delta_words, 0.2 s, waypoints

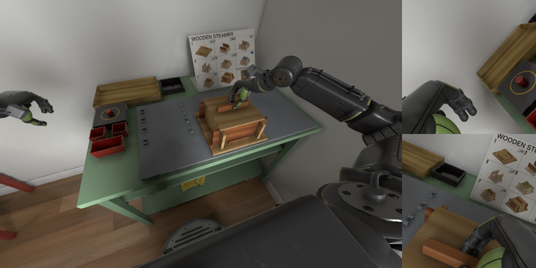R 133 372 464, -31 95 -8, -29 -1 96, 13, tips 14 34 124, 23 62 125, 6 62 125, -10 43 56, -22 42 51. L -526 326 344, -19 94 28, 13 30 -94, 32, tips 15 -23 125, 24 -71 125, 6 -70 125, -10 -40 66, -22 -39 60. Base. Head -19 51. Camera 520, 0 77 63, 100 0 0

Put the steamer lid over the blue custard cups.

R down 2 tipaway 0 close 13t501511497i500494498m500493497r500499500l500500500 L right 1 tipaway 0 open 1t500501499i500499500m500499500r500500500l500500500 B500499500 E500500
